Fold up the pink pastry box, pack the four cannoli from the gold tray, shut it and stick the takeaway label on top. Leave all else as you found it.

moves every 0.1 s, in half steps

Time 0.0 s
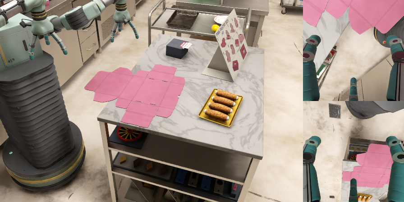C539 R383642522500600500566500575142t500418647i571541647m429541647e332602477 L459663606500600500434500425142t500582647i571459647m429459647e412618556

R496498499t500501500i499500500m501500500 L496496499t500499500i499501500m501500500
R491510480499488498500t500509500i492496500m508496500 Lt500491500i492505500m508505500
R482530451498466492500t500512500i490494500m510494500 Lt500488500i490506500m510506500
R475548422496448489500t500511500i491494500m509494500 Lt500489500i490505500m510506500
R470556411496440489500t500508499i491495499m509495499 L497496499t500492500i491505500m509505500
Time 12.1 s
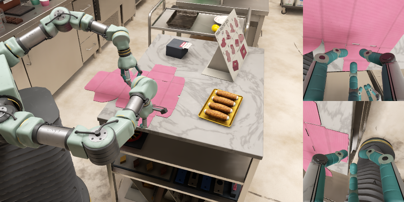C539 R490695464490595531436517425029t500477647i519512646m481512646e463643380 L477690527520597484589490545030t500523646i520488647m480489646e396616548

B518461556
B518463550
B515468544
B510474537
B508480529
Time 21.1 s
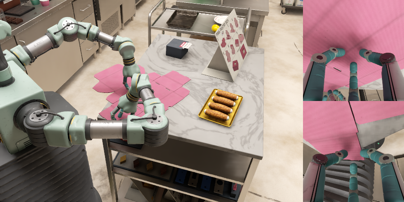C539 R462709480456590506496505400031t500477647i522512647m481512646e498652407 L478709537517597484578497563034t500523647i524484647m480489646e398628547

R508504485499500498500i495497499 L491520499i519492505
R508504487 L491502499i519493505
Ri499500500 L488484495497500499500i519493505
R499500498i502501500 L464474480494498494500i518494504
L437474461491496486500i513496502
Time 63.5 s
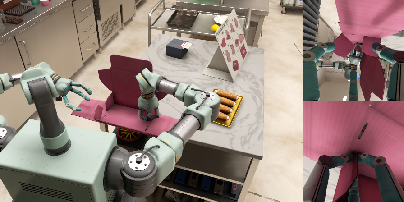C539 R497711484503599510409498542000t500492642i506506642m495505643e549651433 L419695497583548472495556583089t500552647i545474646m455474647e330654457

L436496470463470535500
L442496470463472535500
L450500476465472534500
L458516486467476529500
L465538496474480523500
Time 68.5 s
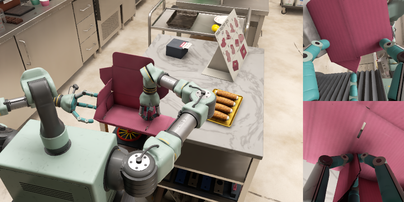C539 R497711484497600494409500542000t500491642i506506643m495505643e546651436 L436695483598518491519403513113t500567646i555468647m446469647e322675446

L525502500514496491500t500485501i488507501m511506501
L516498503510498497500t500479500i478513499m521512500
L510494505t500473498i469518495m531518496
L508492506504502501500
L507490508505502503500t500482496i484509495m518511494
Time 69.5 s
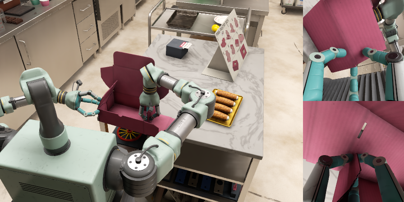C539 R497711484497600494409500542000t500491642i506506643m495504643e546651436 L439693487598519491519402499051t500535645i526485645m468483646e326676450

Lt500523502i524487503m482488502
L513500500503502501500t500517500i520489501m487490500
Lt500511499i514492499m495496499
Lt500506500i503498500m499500500
Lt500500501i497501500m502501500
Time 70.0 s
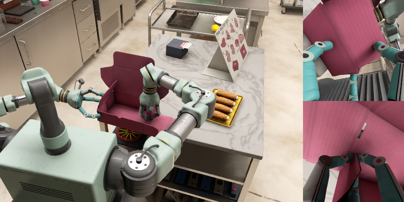C539 R497711484497600494409500542000t500492642i506506643m495505643e546651436 L441693488598519490519402497096t500557646i549472646m453473646e328676452

L504498499501500504500t500491500i489506500m509505500
L509498501500498521500t500483499i481511498m517510498
L516498503503496541500t500476497i475514495m525515495
L522496503503494556500t500484498i482510496m520511496
L525496500502494560500t500490499i485508498
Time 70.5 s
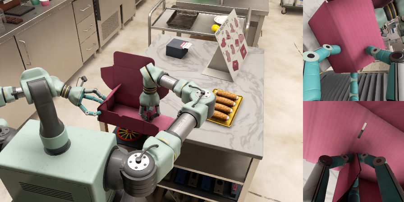C539 R497711484497600494409500542000t500491642i506506643m495505643e546651436 L442694489591542493541409497063t500537645i534481644m464481646e329666455

Re497518503 L527496498503494562500t500499500i493504499m510504498e549372549
L526500496503492562500t500504501i499500501m503500500
L525502494502492565500t500512502i507495502m495496501
L525504494502490565500t500508502i505497502m497498501
L522506495500490565500t500508501i507496501m495497501
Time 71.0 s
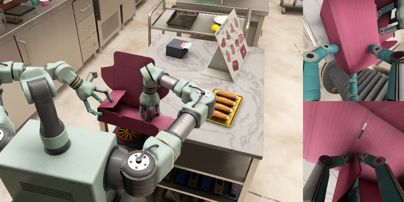C539 R497711484497600493409500542000t500492642i506506643m495505643e546651436 L446695488563578499578437500074t500544646i539477646m461478646e342639465

L516506497499490563500t500503501i503499501m499499501
L511508496499490563500
L509508495499490563500t500499500i498502500m500501500
L509510495499490561500t500494500i492505499m508505499
L506512494497490556500t500486498i482510496m518510496
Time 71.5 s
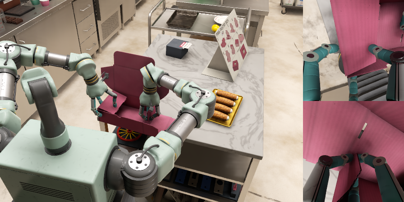C539 R497711484497600493409500542000t500492642i506506643m495505643e546651436 L446697487522598501597478506071t500543646i537479646m461478647e366621469

L504514492496490547500t500479495i474515491m528516491
L499516492496490539500t500480494i476513491m526515491
L498516492498492526500t500482495i478513492m521512492
L498518494500492513500t500495500i487508497m513505497
L498524494501494508500t500503502i493504499m507500500
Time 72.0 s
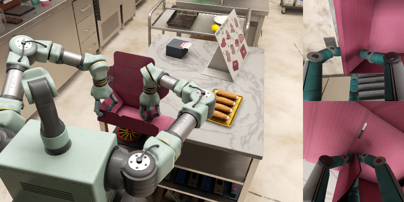C539 R497711484497600493409500542000t500492642i506506643m495505643e546651436 L445700485500600500599500514039t500524643i526485644m475487643e382616470

L496534495499498511500t500508503i495501500m504497501
L499542496497502518500t500508503i499500501m500495502
L501542497496504520500i499502500m499497501
L501532497497502516500t500497500i496505499m502501500
Lt500493497i493506497m506507497
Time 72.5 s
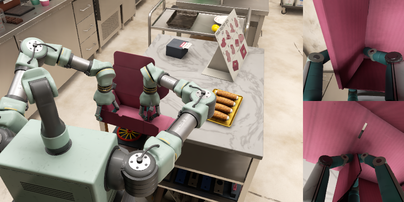C539 R497711484496600493409500542000t500492642i506506643m495505643e546651436 L444708485488599498598512513043t500531645i524484644m477484645e389618471

L495506497501496497500t500486495i485511493m515512493e498500501
L492502494503492491500t500485494i482513491m517512491
L490502495506490486500t500485495i479514490m520512490
L492500494505490484500t500488497i477513489m521510490
L492500496505490482500t500493499i477511489m521507491
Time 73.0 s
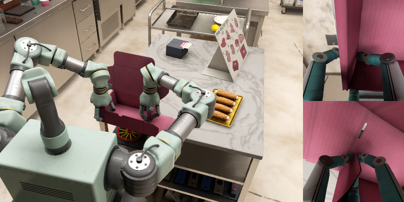C539 R497711484497600493409500542000t500492642i506506643m495505643e546651436 L442709484495600500598504519020t500514640i519491642m483493641e384618471

L492500496505488482500m520505491
L494500496505492482500t500498500m520502491
L495500497502496480500i481508489m520501491
L495498497498500482500t500498499i481507490m519500491
L493498498498500480500
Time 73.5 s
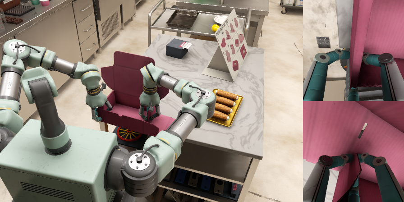C539 R497711484497600493409500542000t500492642i506506643m495505643e546651436 L441709483509600502597491524013t500514641i514493641m488493641e373620471

L493498498498502480500m516501492
L493496498498502480500i485507491
L496496499496502482500i487507492m513502494
L496496499496502482500t500490497i483510490m516505492
Li484510491m515507493
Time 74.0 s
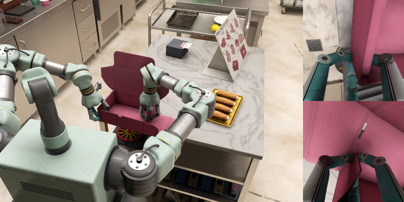C539 R497711484497600493409500542000t500492642i506506643m495505643e546651436 L439709483523597499595477523008t500513642i509493641m493491640e363625470

L500496500499500492500
Lt500490495m515507491
hold
Lt500489494
Rt500505499i493494496m508494496 Lt500491495i487508491m512505492
R501514496t500502500i497498499m503498499 Lt500494497i491506494m509503495
R499500498t500499500i501500500m499500500 L501500502t500497498i494505496m506502497
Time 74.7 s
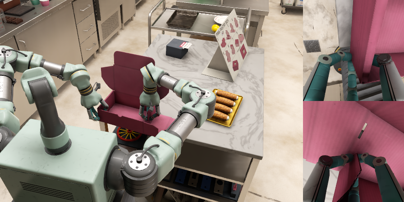C539 R497711484497600493409500542001t500491643i506507643m495505643e546651436 L439708483525597499594475523008t500513643i509493642m493491641e360626470

R497498499t500498500i502501500m498501500 Lt500498499i496504497m504501498
R497496497t500497500i503501500m497501500 Lt500499499i497504498m503501498
R494480487500500500500t500498500m498501500 Lt500499500i498503499m502500500
R490460476502500499500t500498500i502501500 Lt500499500m501500500
R478434463513502496500m499501500 Lt500497500i497503499m502502500
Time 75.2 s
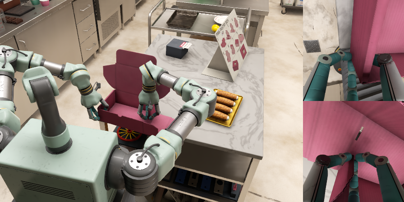C539 R495707482497600492409500542008t500487643i509508643m492506643e546649436 L439708483526597499594475523010t500515644i510494642m493491642e360626469

R463418455525504492500t500493503i504499503m496501503
R446416475526502496500t500496502i503499502m497500502 Lt500496499
R433424507518498503500t500500501i499497500m501498500 Li496504499m503502499
R422438538507494510500t500507498i492495496m507495496 Li496503499
R416448554504494513500t500502501i500500501m499501501 Lt500496499
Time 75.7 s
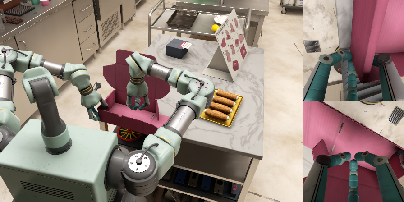C539 R482691483496600506409494541005t500487644i508505643m493504643e543640437 L439708483526597499594475523009t500514645i510494643m493491642e360626469

R412460560502494514500t500499502i504502503m496503503 Lm502502499
R408466561500494515500t500498501i501501501m499501501 Lt500495498i497503499
R406472560500492513500t500500501i502501501m498501502
R403480556500492513500t500502499i497498499m502498499 Lm502503499
R403498550501494510500t500505498i494496497m505497497
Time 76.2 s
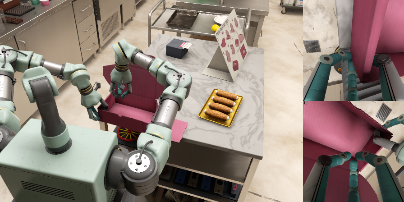C539 R461685496486599505408485536009t500486646i510506646m490506646e524637446 L439708483526597499594475523008t500514645i510494643m493492642e360626469

R406516541502498508500t500500501i501501501m498501501
R435520525
R466512511
R494502502503500501500i502501501m498501501
R501498497
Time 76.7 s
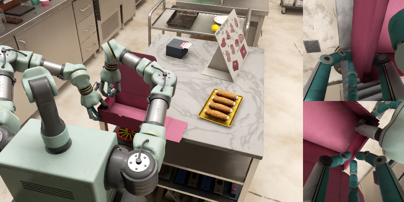C539 R450688501484598506408482536012t500486647i512507646m488507647e511640450 L439708483526597499594475523008t500514645i510494643m493492642e360626469

Li498503499m502503499
hold
hold
R503498497
R505498496
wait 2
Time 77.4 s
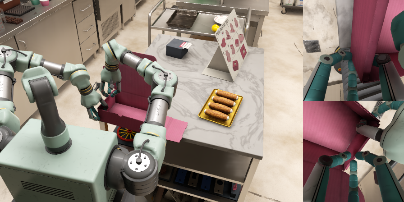C539 R450688501483598507408482535012t500486647i512507646m488507647e512640450 L439708483526597499594475523008t500514645i510495643m493492643e360626469

Lt500494497i499503499m501504499
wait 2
R503512501500502500500
R504526505
R504534505498502501500
R501528502
R501530497
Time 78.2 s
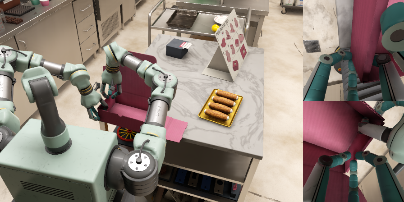C539 R451691502483598506409482537011t500486647i512506646m489507646e512642450 L439708483526597499594475523008t500514645i510495643m493493643e360626469

R501536497
R501536497
Ri501501502m499501502
Lm499504500
Ri501502503
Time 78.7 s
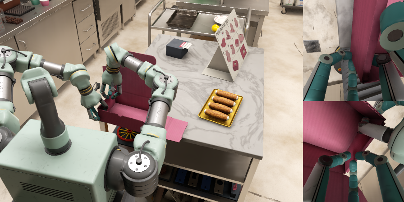C539 R450691502482598508409480536011t500486647i512506645m488506645e512643450 L439708483525597499594475523008t500514645i511495643m493493642e360626470

Rm499502503
hold
R503516497 Lt500488494i491506495m507508495
R505488496t500499499i503503503m497502503 Lt500481489i483511489m515512488
R525470488t500491499i511507503m488507503 Lm516512488
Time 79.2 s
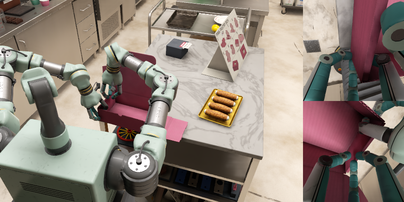C539 R451691502482598507409481536012t500486647i512507646m489507646e512643450 L439708483525597499594475523007t500514645i510495643m493494642e360626469

R559458475t500482500i521512502m478512502 Lm514511489
R575458457509496501500t500476500i523513499m477513499 Lt500491496i492505496m507505496
R565468446519488508500t500475500i522512498m478512498 Lt500501500i500499500m499500500
R544480442530480514500i514507498m487507498 Lt500502500i501499500m498499500
R534486443535476516500t500490500 Lt500503500i503498500m497498500
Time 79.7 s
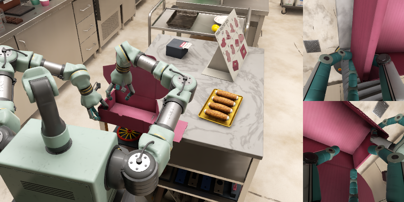C539 R463684494479597515408475529074t500456647i539523647m461523647e530641444 L439708483525597499594475523009t500515645i511495643m493494642e360626469

R535488445535474516500 L502480499t500503500i504498500m496498500
R539488445535474516500t500499500 L504452501t500509500i510494501m489495502
R544490446535476516500 L507418502t500510500i510494502m488494503
R546492446535476518500 L504400501t500506501i506496502m491497503
R548494447535476518500 L521406506495482504500t500508501i508495502m489495502
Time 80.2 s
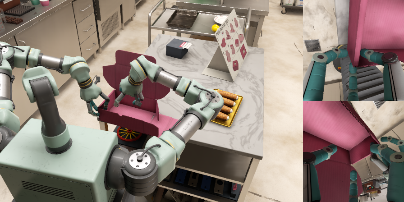C539 R471682483463586535409459502080t500452647i542524647m459524646e552650431 L440697484526597499594475523032t500526645i521489645m481488645e359620467

R551496448535474516500 L546432519487452506500t500514501i513492502m485492502
R554496451535474516500 L568460529482426508500t500514500i513492501m486492501
R557498455535474516500 L575476533479412507500e599482515
R557498456535476518500 L570482530479410507500t500504500i505497500
R557500456535476518500 L563486526480410509500m498499500
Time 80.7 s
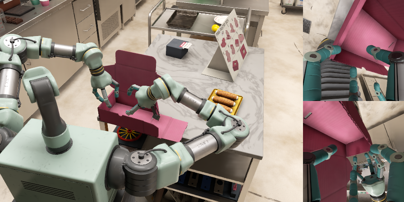C539 R482681473445569547417452473080t500452647i542524647m459524646e570663409 L453687490521598498571486569063t500540646i534480646m466480646e375613468

R559500456535476516500 L552488523480410509500
R562500457535474516500 L544492520480410509500
R565502460535476516500 L533494517479410507500
R570504463532478515500 L525498511479410507500
R574524464525484511500 L513520506483426505500
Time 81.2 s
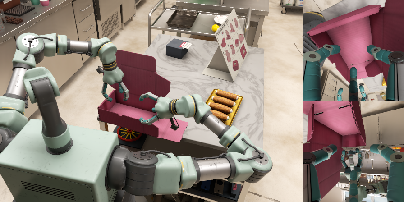C539 R496681464428548550430453446080t500452647i542524647m459524646e580669380 L463686494516599495510503599065t500541646i535480646m465480646e389613469

R578550462 L504556501489450504500
R560574472 L498592501494474502500
R531580492 L497614499
R506564504 L497602499
R496536508 L497574499
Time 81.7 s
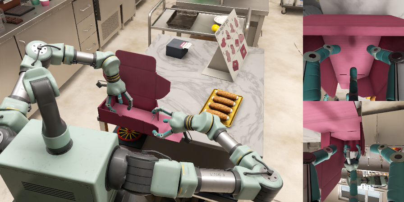C539 R508695460425543550434454440080t500452647i542524647m459524646e582671366 L464705494515599493486509599065t500541646i535480646m465480646e392624473

L497542499
L497530497
L497522497
L497522497
hold
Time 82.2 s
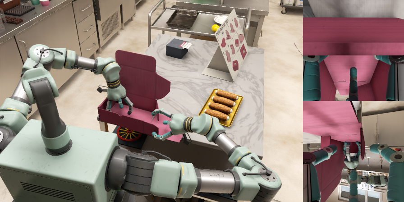C539 R507697460425543550434455440080t500452647i542524647m459524646e582672367 L464710495516599495487507599065t500541646i535480645m465480646e393627474

hold
Lt500500501i501500502
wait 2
Li501501503
R494496502 Lt500501501
Li501502503
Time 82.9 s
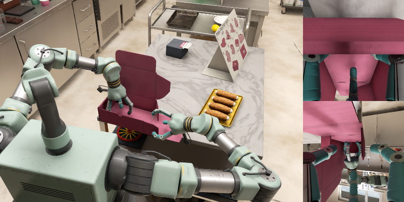C539 R507697460425543550434455440080t500452647i542524647m459524646e582672367 L464709495515599495487507599065t500540646i535479646m465480646e393627474

Lt500501501
hold
hold
R507498527
R513498553
R509500575500498500500 Li502501502
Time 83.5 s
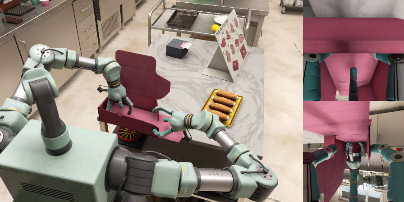C539 R509697466425543550434454440080t500452647i542524646m459524646e581674371 L464709495515599494487508599065t500541647i535480646m465480646e394627474

R500500578500496500500
R480498569500488500500
R460498559501480502500i499499500
R445498539503472501500i498499500
R438498522503470501500t500499500i499500500m499500500
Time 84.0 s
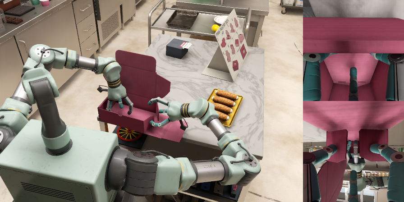C539 R504697478419542542441454433080t500452647i543524646m459524646e575680388 L464709495515599494486508599065t500540647i535480646m465480646e394627474

R435498514
R436498516500490500500t500496500i502502501m497502500
R447498517i502503501 Li503501502
R462496512t500495500i504504501m496502500
R475496508t500495500i504504500m497502500 Lt500501500
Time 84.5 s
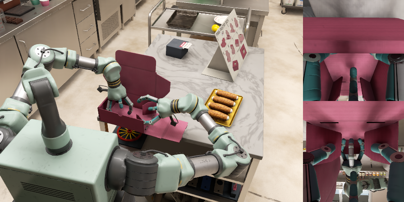C539 R491697481416542534448454428087t500448646i545525647m456526647e570682398 L464709495515599494486508599065t500540647i535480646m465480646e394626474

R483496505t500494500i505505500m496502500
R487494506t500494500i506505499m496502500
R487494506t500494500i506506499m496502500
R489494504t500494500i506506499m496502500
R489494504t500494500i506506500m496502500
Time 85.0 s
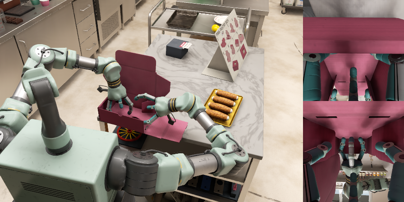C539 R489696482416542534448454428103t500439647i552530646m450529647e569682400 L464709495515599494486508599065t500541646i535480646m465480646e394627474

R489494504t500494500i506505500m496502500
R489496504t500494500m497502500
R489496504t500494499i505505499m496502500
R488496502t500495499i504505499m496502500
R488496502t500495499i505505499m496503500
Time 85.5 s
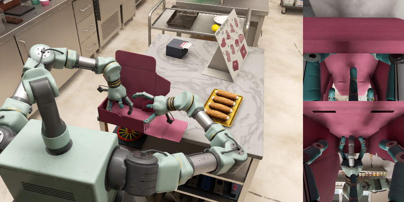C539 R487695483416542534448455428117t500432646i559534646m445531647e569682402 L464709495514599494486508599065t500541646i535480646m465480646e394627474

R490496501t500495499i504505499m496503500
R490496503t500495500i505505500m496503500 Li504500503
R490496501t500496500
Ri502505500
hold
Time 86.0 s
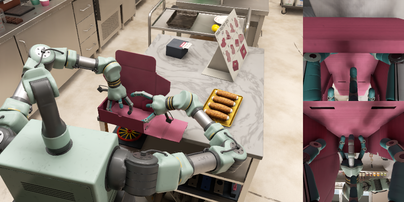C539 R487694483416542534448455428124t500429646i562534647m441535647e568682403 L464709495514599494486508599065t500541647i535480647m465480646e394627474

Rt500498500 Lt500500501
Rt500501500i501504499m501499500 Li504500502
Rt500507501i495499501m506496501
Rt500511501i489496501m511494501
hold
R498498501t500504501i494497501m504497501 Li505500502
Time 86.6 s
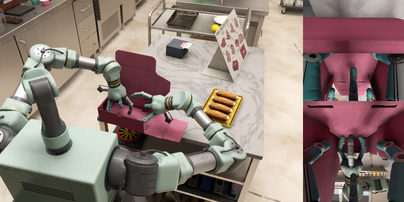C539 R486695484416542534448454428105t500438647i553530648m449530648e568682403 L464709495515599494486508599065t500540647i535480647m465480646e394626474

Rt500498500i499500500m498501500
Rt500496500i503502500m495502500 Lt500501500
R510498497i503503499m496503499
R548498480t500496499i504503499m496502499
R593500462i504503499m497502499
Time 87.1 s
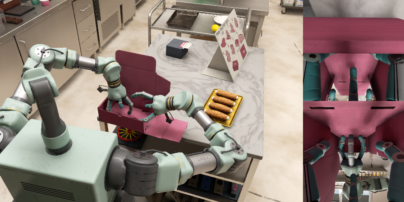C539 R488694483416542534448454428109t500436647i553530648m446531647e569682401 L464709495515599494486508599065t500540647i535480647m465480646e394626474

R622500448t500497499i504503499m497502499 Li505500502
R625500443498500501500t500507500i497498500m506496500
R608500438492504501500t500516500i485491500m517490500
R586500435483508499500t500506500i499499499m502499500
R550498453485508499500t500501500i498499499m503498500
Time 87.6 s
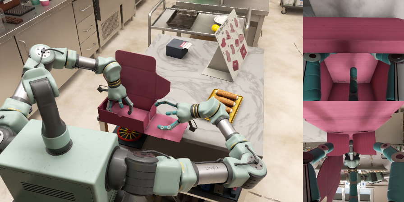C539 R512695471416543534447452430094t500444647i548528648m453527647e578676381 L464709495514599494486508599065t500541647i535480646m465480646e394627474

Ri499500499m500500499
Rt500499500
Rt500503500i496498500
R498498501i496498500m504498500 L498500501500500500500i506499502
Rt500513499i485491498m515491498
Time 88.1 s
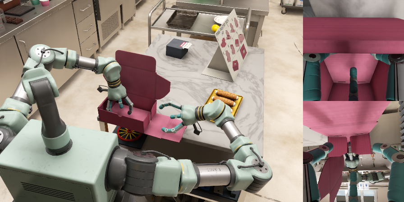C539 R516695467418545534445449434092t500444647i546527647m455526646e580674378 L464709495514599494486508599065t500540647i535480647m465480646e394626474

Rt500522497i474485495m526485495
Rt500526495i471483492m528484492
Ri481489494m519489494 Lt500499500i504500501
Rt500488502i517510504m482510504
R502498487494504500500t500477504i528516507m472516507 L492512494501502496500
